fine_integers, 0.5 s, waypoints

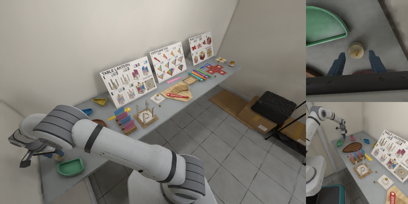R 359 606 48, 0 0 -100, 11 99 0, 52. Base. Head -14 47. Camera 1 130 736, 66 -16 -73, -24 -97 0
35903,60623,4766,-1748,-31359,-34,5216,0,0,0,-2446,8203

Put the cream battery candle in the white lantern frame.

35868,60468,2255,-1751,-31351,-9,5216,0,0,0,-2440,8204
